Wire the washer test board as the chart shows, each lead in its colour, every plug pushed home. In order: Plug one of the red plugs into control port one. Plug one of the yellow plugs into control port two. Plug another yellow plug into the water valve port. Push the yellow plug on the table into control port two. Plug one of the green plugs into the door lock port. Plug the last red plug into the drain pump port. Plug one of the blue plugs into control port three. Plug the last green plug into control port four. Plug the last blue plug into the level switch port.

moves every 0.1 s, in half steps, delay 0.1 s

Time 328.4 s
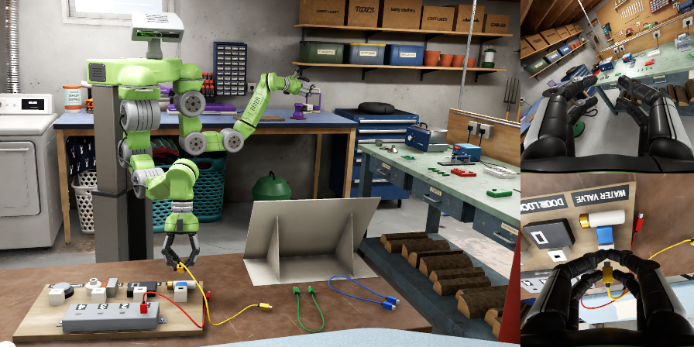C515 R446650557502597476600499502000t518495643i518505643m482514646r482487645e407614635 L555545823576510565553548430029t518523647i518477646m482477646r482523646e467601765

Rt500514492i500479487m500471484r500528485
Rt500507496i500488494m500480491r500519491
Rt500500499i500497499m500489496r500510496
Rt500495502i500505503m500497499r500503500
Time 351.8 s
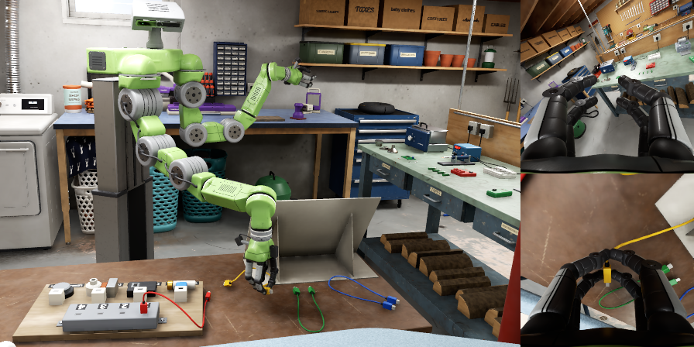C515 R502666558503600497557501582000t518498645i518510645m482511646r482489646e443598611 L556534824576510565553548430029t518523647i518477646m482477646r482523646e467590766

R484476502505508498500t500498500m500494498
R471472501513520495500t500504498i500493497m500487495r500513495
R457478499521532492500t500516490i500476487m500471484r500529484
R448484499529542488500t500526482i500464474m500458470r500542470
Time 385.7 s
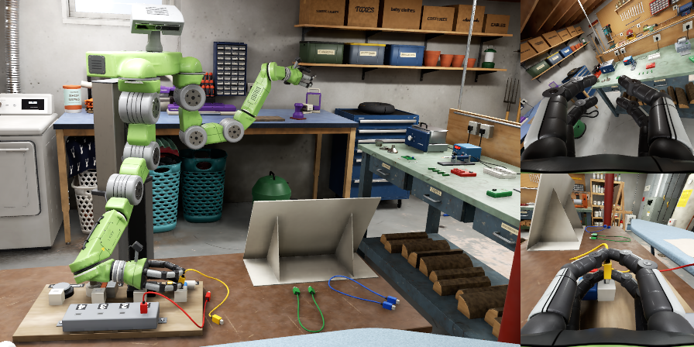C515 R445658553599511506507492401000t519497646i518506646m482510646r482489645e392615617 L556534824576510565553548430029t518523647i518477646m482477646r482523646e467590766

hold
hold
hold
hold
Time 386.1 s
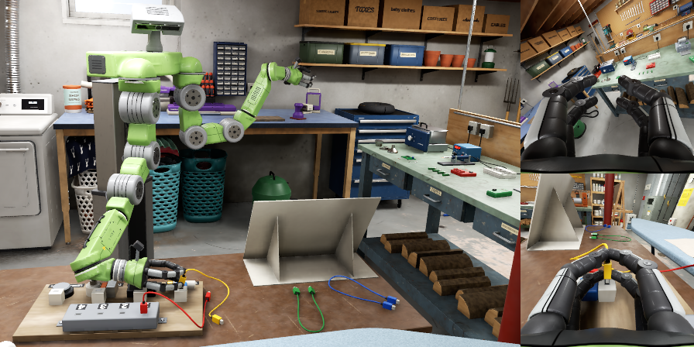C515 R445658553599511506507492401000t519497646i518506646m482510646r482489645e392615617 L556534824576510565553548430029t518523647i518477646m482477646r482523646e467590766

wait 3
R499500502
hold
R499502502
R499504502
R499504502
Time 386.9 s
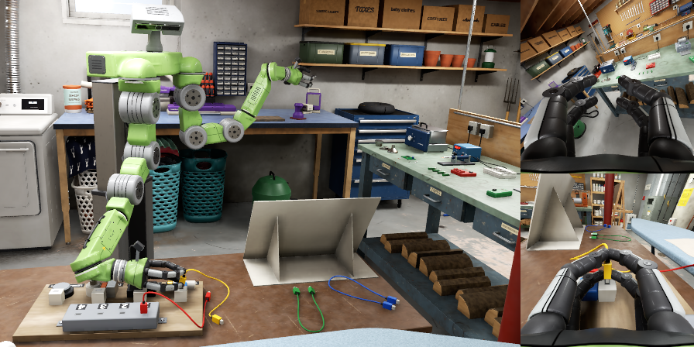C515 R446658553599511506507492401000t519497646i518506646m482510646r482489645e392615617 L556534824576510565553548430029t518523647i518477646m482477646r482523646e467590766

R497506501
R496506500
R496508500
R496510500
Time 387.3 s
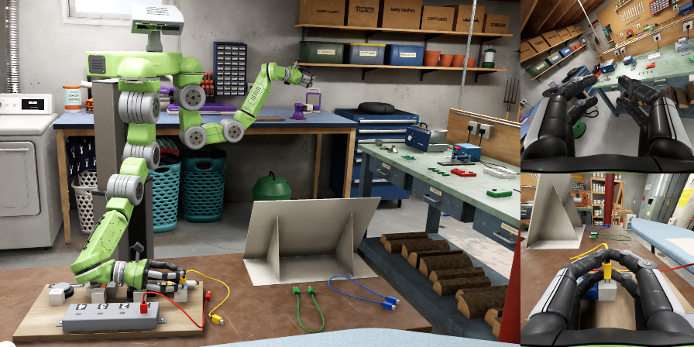C515 R445659553599511506507492401000t519497646i518506646m482510646r482489645e392615616 L556534824576510565553548430029t518523647i518477646m482477646r482523646e467590766

R495512502
R493516501
R494520499
R494522499
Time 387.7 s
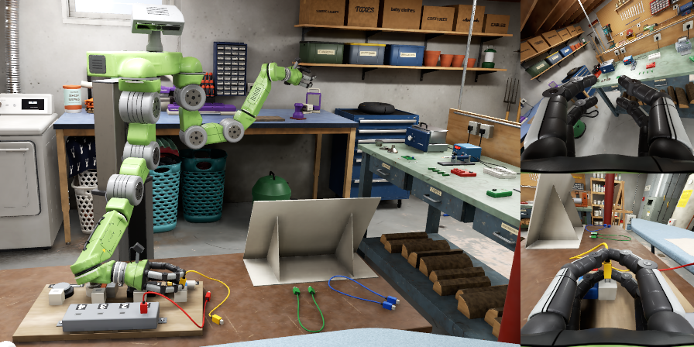C515 R445660553599511506507491401000t519497646i518506646m482510646r482489645e392615615 L556534825576510565553548430029t518523647i518477646m482477646r482523646e467590766

R493524501
R496524500
R496522500
R496518500
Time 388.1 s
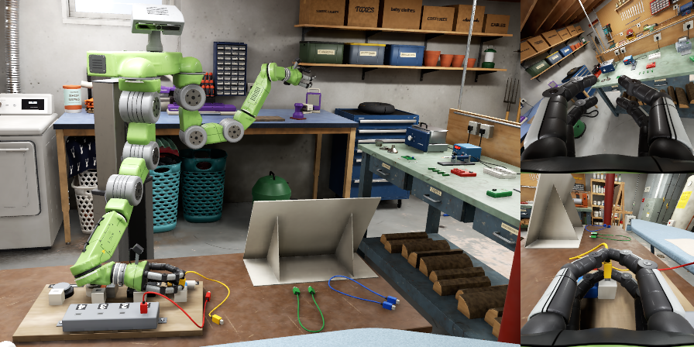C515 R445660553599510506507491401000t519497646i518506646m482510646r482489645e391616614 L555534825576510565553547430029t518523647i518477646m482477646r482523646e467590766

R496512500
R496510500
R496506500
hold
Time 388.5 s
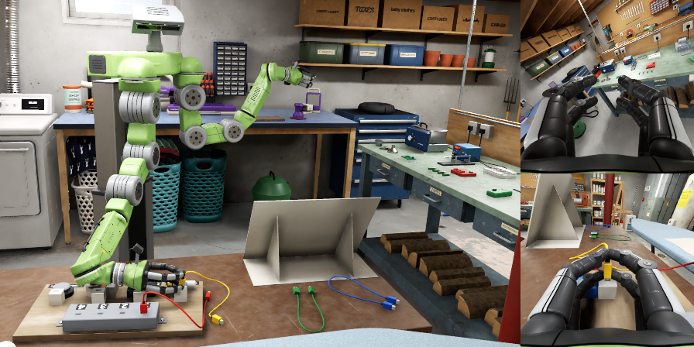C515 R445660553599511506507492401000t519497646i518506646m482510646r482489645e391616615 L556534824576510565553548430029t518523647i518477646m482477646r482523646e467590766

hold
hold
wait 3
R496504500500500500500
R497502501t500530479i500460470m500460471r500540472
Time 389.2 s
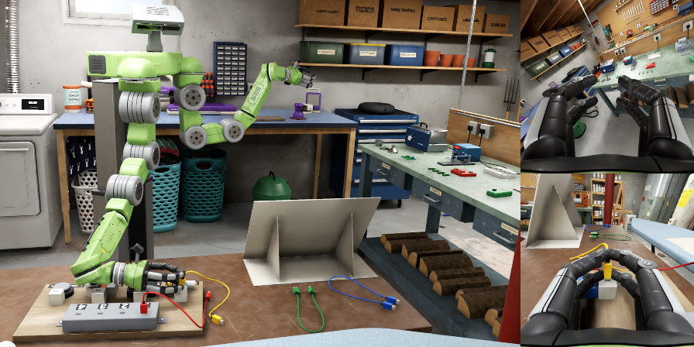C515 R445660553599510506507492401000t519497646i518506646m482511646r482490645e391616615 L556534824576510565553548430029t518523647i518477646m482477646r482523646e467590766

R498500499t500521486i500469480m500469481r500531481
Rt500501496i500492495m500489495r500511495
Rt500487500i500509501m500505501r500495501
Rt500485500i500512501m500508500r500492501
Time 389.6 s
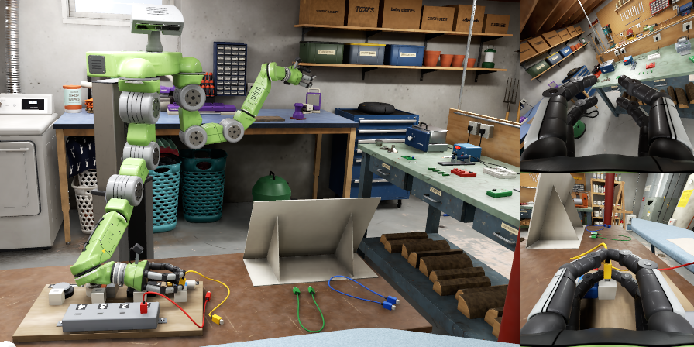C515 R445660553599511507507492401000t519493646i518506645m482512646r482488646e391616616 L556534824576510565553548430029t518523647i518477646m482477646r482523646e467590766

Rm500508500r500492501
Rr500493500
Rt500499500m500502500r500495500
hold
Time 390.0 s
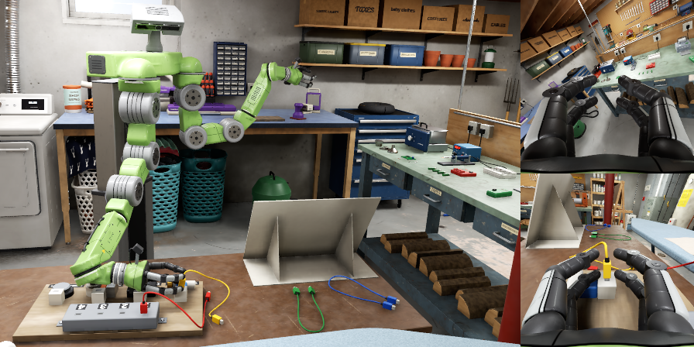C515 R445660553599511506507492401020t519481646i518518646m482519646r482479646e391616616 L556534824576510565553548430029t518523647i518477646m482477646r482523646e467590766

R502494501502498505500m500499500r500501500
R504488500504498511500r500503500
R505486498505498513500
R504490500505496513500
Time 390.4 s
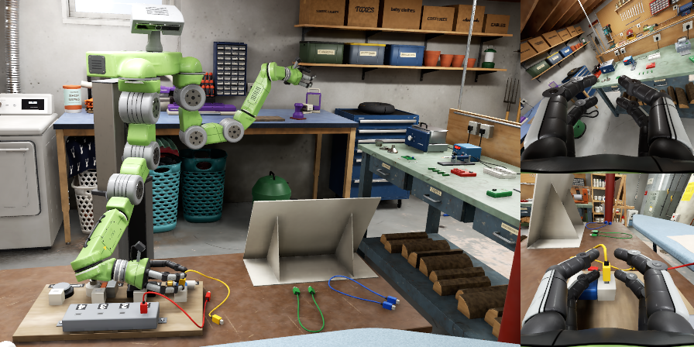C515 R446658553598518508509496401020t519482646i518518646m482518646r482481646e392614617 L556534824576510565553548430029t518523647i518477646m482477646r482523646e467590766

R502494501503496508500
hold
hold
Rt500502500i500497500m500498500r500502500
Rt500504500i500495500m500496500r500504500
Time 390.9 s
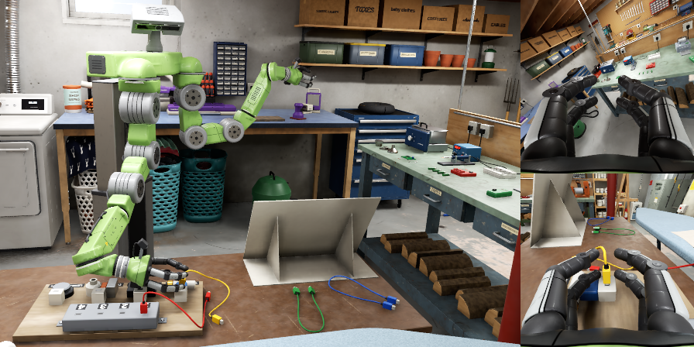C515 R447658553597521510511497401020t519482646i518518646m482518646r482482646e393613616 L556534824576510565553548430029t518523647i518477646m482477646r482523646e467590766

Rt500504500r500504500
Rt500504500i500495500m500496500r500505500
Rt500504500i500495500m500496500r500505500
Rt500504500i500495500m500496500r500505500
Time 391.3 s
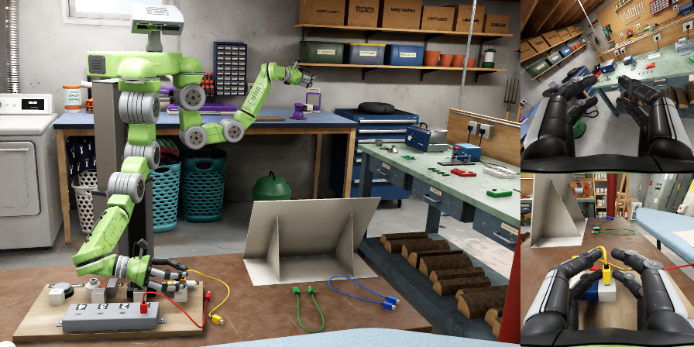C515 R447658553597521510511497401010t519487646i518512647m482514646r482486647e393613616 L556534824576510565553548430029t518523647i518477646m482477646r482523646e467590766

Rt500504500i500495500m500496500r500499500
Rt500504500i500495500m500501500r500499500
Rt500504501i500495500m500501500
Rt500504500i500495500
